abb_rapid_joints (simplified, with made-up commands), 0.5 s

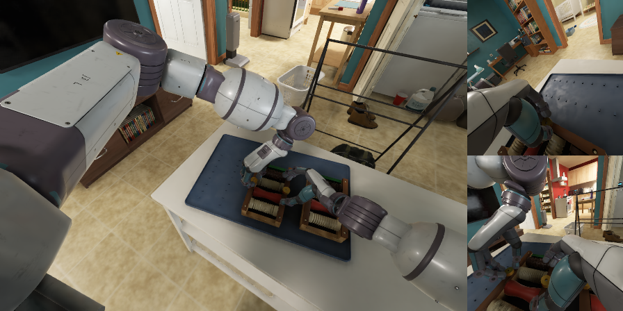R joints 63 53 -78 118 19 -29 95, 587 -14 857, -1 68 -74, 99 11 8, 82, tips 25 7 154, 33 110 155, 10 110 154. L joints 107 24 -115 93 105 -96 -151, 586 106 863, 0 0 -100, 79 -61 0, 18, tips 21 -40 153, 34 -78 155, 8 -78 154. Torso joints 506. Camera 169 28 1473, 61 23 -76, 36 -93 0
T_ROB_R: MoveAbsJ [62.8,52.9,-78.0,118.1,18.7,-29.0,94.9], v10, fine, tool0;
T_ROB_R: g_MoveTo 82.1;
T_ROB_R: Set_thumb [24.6,7.1,153.5];
T_ROB_R: Set_index [33.4,109.6,154.8];
T_ROB_R: Set_middle [10.0,109.6,153.9];
T_ROB_L: MoveAbsJ [106.9,24.1,-115.4,92.7,105.4,-96.0,-151.2], v10, fine, tool0;
T_ROB_L: g_MoveTo 18.1;
T_ROB_L: Set_thumb [21.3,-39.6,152.7];
T_ROB_L: Set_index [33.8,-78.3,155.0];
T_ROB_L: Set_middle [8.0,-77.8,153.8];
Set_torso [506.5];

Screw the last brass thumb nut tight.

T_ROB_R: MoveAbsJ [62.6,52.8,-77.7,118.1,18.1,-29.3,95.1], v20, fine, tool0;
T_ROB_R: Set_thumb [21.0,7.4,153.4];
T_ROB_R: Set_index [33.3,109.1,154.8];
T_ROB_R: Set_middle [8.9,109.0,154.4];
T_ROB_L: MoveAbsJ [104.7,35.6,-110.0,91.6,122.9,-76.9,-111.3], v100, fine, tool0;
T_ROB_L: g_MoveTo 25.5;
T_ROB_L: Set_thumb [21.4,-35.5,152.6];
T_ROB_L: Set_index [33.7,-81.7,154.9];
T_ROB_L: Set_middle [9.0,-80.7,154.8];
Set_torso [504.8];
